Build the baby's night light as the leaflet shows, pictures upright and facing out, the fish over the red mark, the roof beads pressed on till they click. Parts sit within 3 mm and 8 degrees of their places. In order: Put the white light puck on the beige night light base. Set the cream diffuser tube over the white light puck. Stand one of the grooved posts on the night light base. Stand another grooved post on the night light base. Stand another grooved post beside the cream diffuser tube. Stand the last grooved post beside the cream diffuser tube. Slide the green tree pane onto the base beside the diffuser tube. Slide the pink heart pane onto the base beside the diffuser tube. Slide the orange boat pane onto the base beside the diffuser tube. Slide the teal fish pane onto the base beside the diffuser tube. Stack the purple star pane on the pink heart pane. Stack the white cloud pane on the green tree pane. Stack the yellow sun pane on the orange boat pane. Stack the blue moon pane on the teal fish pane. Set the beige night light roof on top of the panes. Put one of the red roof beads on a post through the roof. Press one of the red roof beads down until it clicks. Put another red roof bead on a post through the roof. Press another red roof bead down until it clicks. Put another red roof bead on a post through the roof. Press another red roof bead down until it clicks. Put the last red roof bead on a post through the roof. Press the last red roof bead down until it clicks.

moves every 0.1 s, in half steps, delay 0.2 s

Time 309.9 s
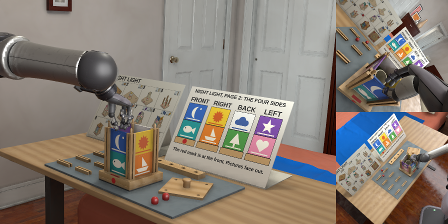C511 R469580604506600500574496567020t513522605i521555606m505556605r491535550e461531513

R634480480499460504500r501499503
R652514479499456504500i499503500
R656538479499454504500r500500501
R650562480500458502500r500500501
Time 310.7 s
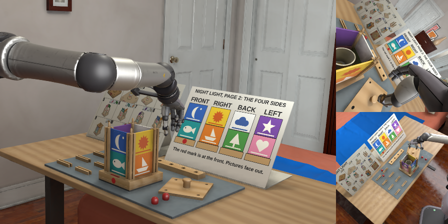C511 R511588599499600500539500592047t513509605i520569606m505569605r492534555e463531516

R540634491
R523612493499496496500
R511584495
R502550498
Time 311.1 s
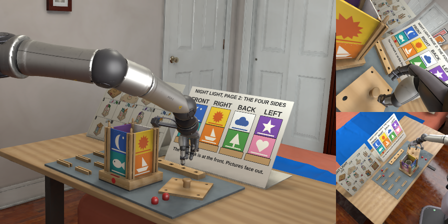C511 R519610597499600500531500595047t513509605i520569606m505569605r492534555e467531529

hold
hold
hold
hold
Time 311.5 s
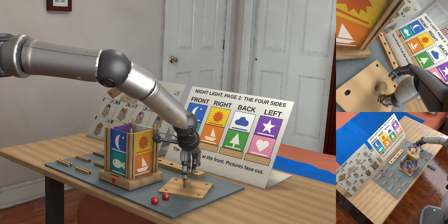C511 R520616597500600500531500595047t513509605i520569606m505569605r492534555e468531534

hold
hold
hold
R496496501
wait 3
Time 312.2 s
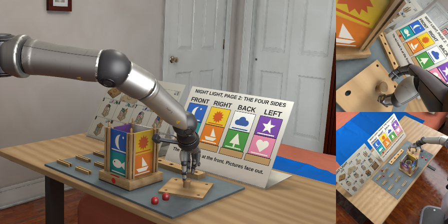C511 R520616597500600500531500595047t513509605i520569606m505569605r492534555e468531534

R498512500t500504500i500497500m500496500
R498528500t500505500i500496500m500495500
R498538500t500505500i500495500m500495500
R498538500t500504500i500495500m500495500
R496528499t500504500i500494500m500495500
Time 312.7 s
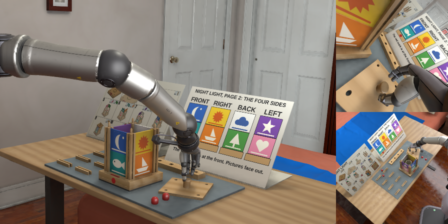C511 R520618597500600500531500595042t513512605i520567606m505566605r492534555e468532535

Rt500504500i500494500m500495500
Rt500504500i500493500m500495500
Rt500505500i500493500m500495500
Rt500505500i500493500m500495500
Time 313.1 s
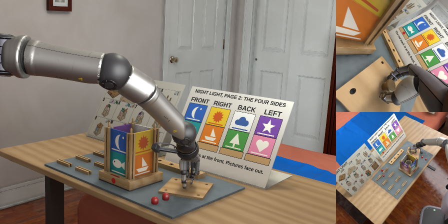C511 R520623597500600500531500595029t513517605i520559606m505559605r492534555e468534539

Rt500505500i500493500m500495500
Rt500505500i500493500m500494500
Rt499500500i500498499m500497500
Rt500505498i499496498m500498498
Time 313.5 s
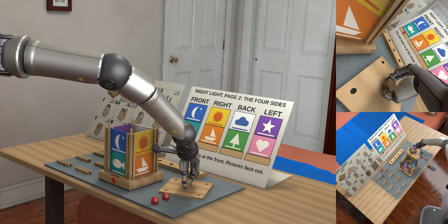C511 R520623597500600500531500595018t513522605i520552606m505554606r492534555e468534539

Rt501510497i499494498m500497498r500500498
Rt501514497i499493498m500496498
Rt501512497r500500497
Rt501512497m500495498
Ri499493498r500500498
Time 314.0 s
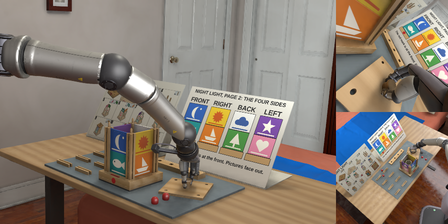C511 R520623597500600500531500595015t513523604i520550606m505552605r492534554e468534539

R500496500500498500500r500500498
hold
R500496500m500494498r500500498
hold
Rr500500498
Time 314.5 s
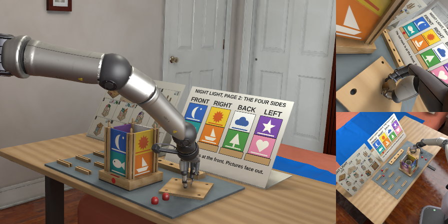C511 R520623597500600500531500595015t513523604i521550606m505552605r492534551e468534539

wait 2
R498474502r500501499
R498450502
R498414502
R494388503
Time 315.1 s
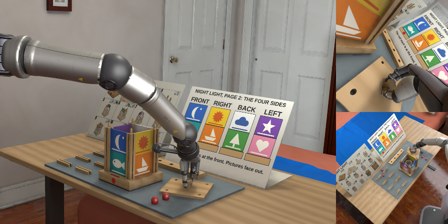C511 R520623597500600500531500595015t513523605i521550606m505552605r492534548e468534539

R491364505500502500500t502512497r500501499
R489348509
R488340513500506500500e486504444
R481338520498508500500e489498464
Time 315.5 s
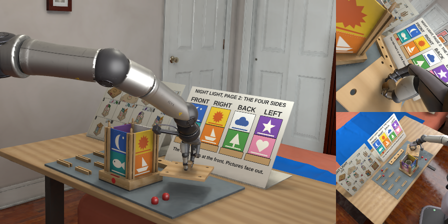C511 R519604598500600501530499595015t513523605i521550606m505552605r492535547e466531525

R467348536498514500500e496490483
R448366555498518500500
R419408574500526500500
R392450582500532500500
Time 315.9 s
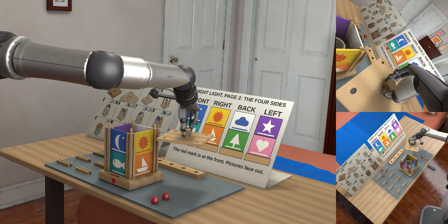C511 R516578602500600500535500594015t513523605i521550606m505552605r492536547e465530521

R365480568500538500500
R351494542500540500500
R353500514502538500500i498493497r499501500
R367506496502532500500
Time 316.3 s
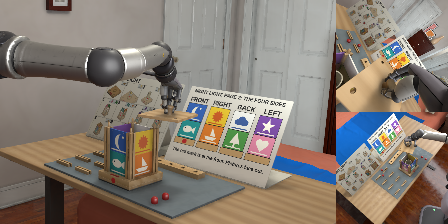C511 R498570613500600499552501586015t514523605i521550606m505552605r492536547e465529522

R402518491502522500500
R440530494500514500500
R472526498
R488516500
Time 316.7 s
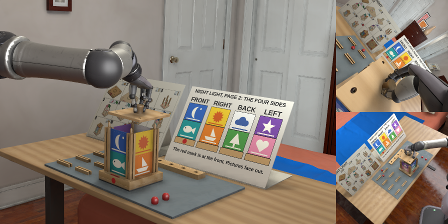C511 R478572613501600500566499575015t514523605i521550605m505552605r491536547e464530520

R494504501500500502500
hold
R498498500
hold
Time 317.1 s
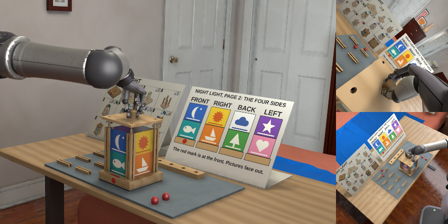C511 R476575613500600500567500574015t514523605i521550605m505552605r491536547e464530520

R498500500500500498500
R498500502499498496500
R495502503497498494500
R497506504
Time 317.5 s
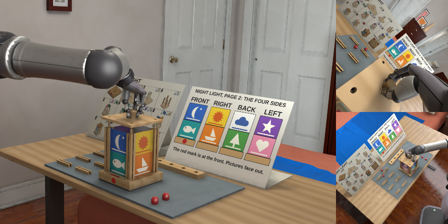C511 R476575613501600500567500574015t514523605i521550605m505552605r491536547e464530520

R498510502
R498514500
R498514500
R498514500
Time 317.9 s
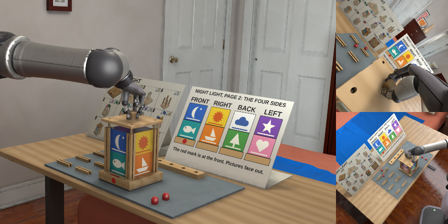C511 R476576613503600498566499575015t514523605i521550605m505552605r491536547e465530521

R498512500
R498512500
R498512500
R498510502
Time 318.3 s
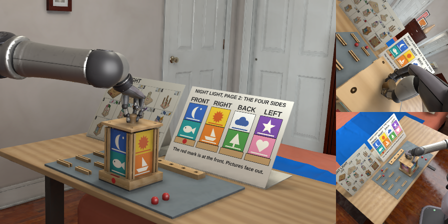C511 R476579613503600498566499575015t514523605i521550605m505552605r491536547e465530521

R496506501
hold
hold
R498498500
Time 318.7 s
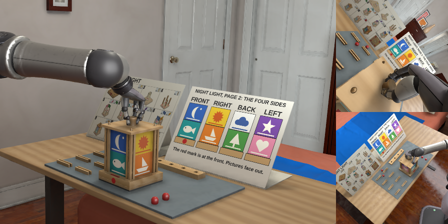C511 R476580613503600499566499575015t514523605i521550605m505552605r491536547e465530521

hold
Rt501508498i499496499m500496498
R498496502t500502500i500499500m500499500
R498494502t500499500i500501500m500501500
Rt500498500i500502500m500502500
R498490500t500497500i500503500m500504500
R498478500t500495500i500507500m500506500r500500501
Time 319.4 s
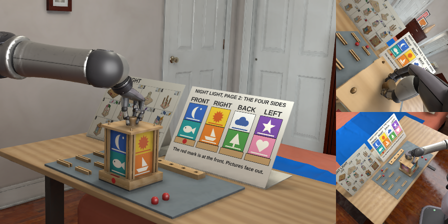C511 R476580613503600498566499575017t513522605i521551606m505553606r491536547e465530521

R501460496t500489500i500515500m500512500r500499504
R504442486500494500500t499492500r501498505
R512440469500486500500i499508499r501498506
R525464439500474500500t500499499
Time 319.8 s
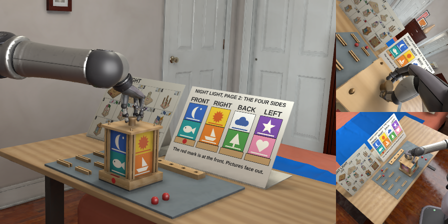C511 R476576613503600499566499575036t513514605i521562606m506563606r491536549e464530520

R537496408500460502500r500499503
R546524385500450502500
R552542374502444502500
R554558372502440500500
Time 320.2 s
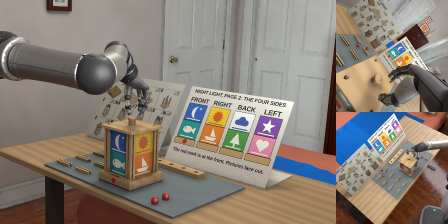C511 R481571603502600499553500585042t513512604i520567605m506566606r492534555e457535507

R551572376502440500500
R548590387500440500500
R542606403500442500500
R533622422500446500500
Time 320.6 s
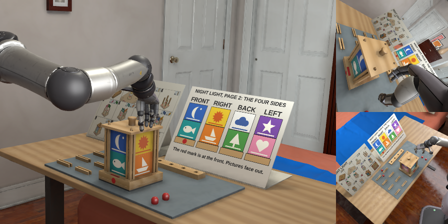C511 R490581582501600500523500597043t513512604i520567605m505566606r492533555e447540495

R524632441500452500500e507536519
R515632462498460500500e514536528
R509622479498468500500e519534535
R503596490498476500500e520526533
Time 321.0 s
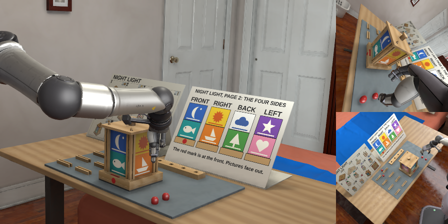C511 R495598570500600501496499600043t513512604i520567605m505566606r492533555e446544495

R501568496498484498500
R498536500
R498516500
hold
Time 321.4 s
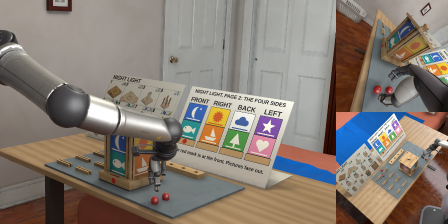C511 R496616567499600500481500598043t513512604i520567605m505566606r492533555e449549500

R500500502500500500500
R500498502
hold
Rt500502500i500499500m500497499
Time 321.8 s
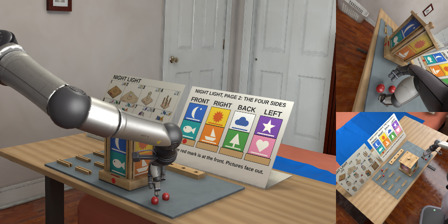C511 R496618567500600500479500598043t513512604i520567605m505566606r492533555e450549501

R498508502t500505500i500495500m500494499
R498524502
R498534502t500505500i500495500m500495500
R498538500i500496500m500496500
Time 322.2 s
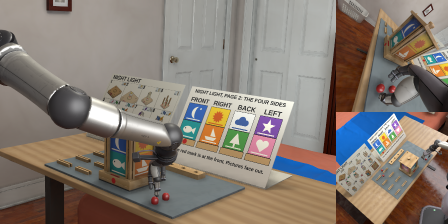C511 R496619567500600500479500598036t513514604i520564605m505562605r492533555e450549501

R498528500t499503500i500496500m500496500
R498516500t499503500i500496500m500496500
Rt500503500i500496500m500496500
Rt500503500i500496500m500496500
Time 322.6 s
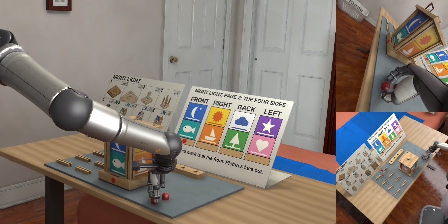C511 R496625567500600500479500598026t512519604i520558605m505557605r492533555e450551503

Rt500504500i500496500m500496500
Ri500496500m500496500
Rt500504500i500496500m500496500
Rt500499500i500496500m500501500
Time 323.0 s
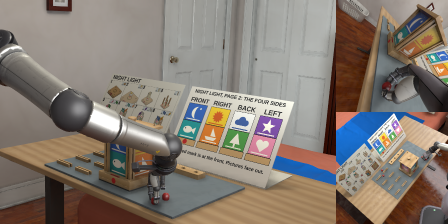C511 R496625567500600500479500598019t513522604i520554605m505553605r492533555e450551503

Ri500495500m500501500
Rt500503499i500500499m500498499
Rt501509498i499499499m500495498r500501499
Rt501508499m500496499r500500497
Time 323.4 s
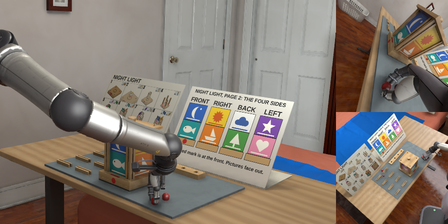C511 R496625567500600500479500598018t512521604i520550606m506553605r492533555e450551503

hold
Rt500507499i500497499r500500498
R500500502t500508498i500496499m499496498r500500498
R500502502r500500498
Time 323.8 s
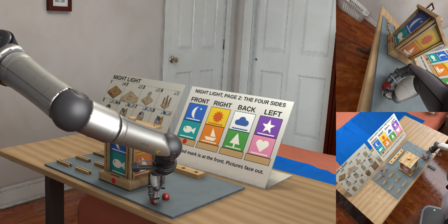C511 R496625567500600500479500598015t513524604i520552605m506551605r492534552e450551503

Rr500500498
Ri499496499m500496499r500500498
Rt501509498r500501498
Rt501510497i499495498
Rt501511497m500495498r500501499
R498496502r500501499
R498478502i499495499
R497456504t500510497m500496498r500501499
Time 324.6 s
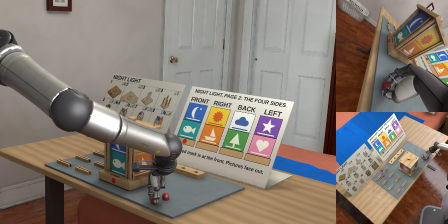C511 R496625567500600500479500598014t513524604i520551605m505550605r492535548e450551503

R495426505t500507498i499497499m500497499e495478481
R493402509e491474477
R487380518e491470477
R480368530t500508498i499496499e495470481
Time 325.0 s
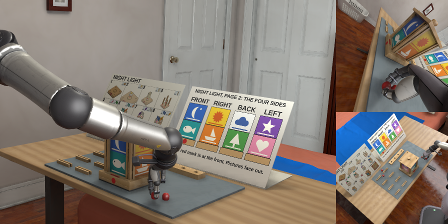C511 R496617567500600500479500598014t513524604i520551605m505551605r492536547e450548500

R470364542t501509498i499495499m500495498
R462370557t501510498
R452382572t501510497
R444394585i499495498
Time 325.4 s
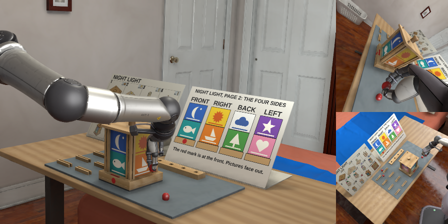C511 R494599571500600500479500598014t513524604i520551605m505551605r492536547e449544498

R437404592
R435418592
R442442583t500507498i499496499m500496498
R453470566t500507499
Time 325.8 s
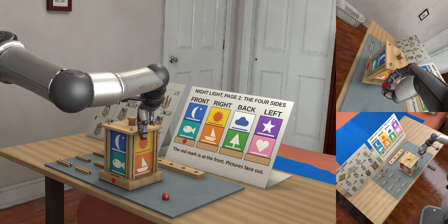C511 R485581583500600500480500598014t513524604i520551605m505550605r492536547e452540500

R470502542
R485522522i500497499m500497499
R495522507
R498512502502500500500
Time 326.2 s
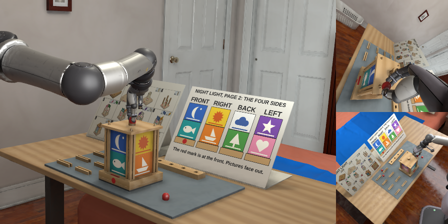C511 R477574595500600500480501598015t512523604i519551605m505550605r492536547e456537505

hold
hold
hold
hold
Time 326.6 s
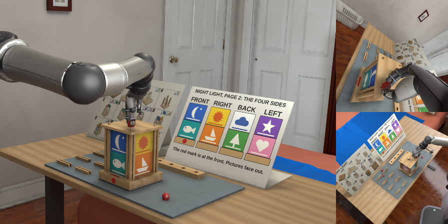C511 R477577596500600500480500598015t512524605i520551605m505551605r492536547e456537505

R500500500
R500504500498500498500
R500508500
R500512500
R498512500
R498510500
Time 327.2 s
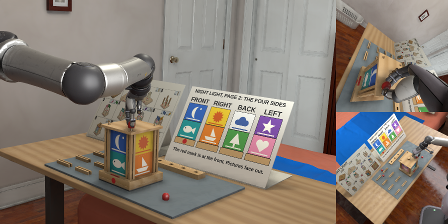C511 R477578596501600500480500598015t512524605i520551605m505551605r492536547e456537505

hold
hold
hold
Rt501505499i499498499m500497499
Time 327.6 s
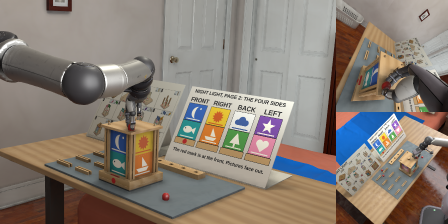C511 R477579595501600500480500598014t512524605i520551605m505551605r492536547e456537505

R498496502t500501500i500499500m500499500
R498494502t500499500i500501500m500501500
R498492502t500498500i500502500m500502500
R498486502t500497500i500503500m500503500
R498482500502500502500m500503500
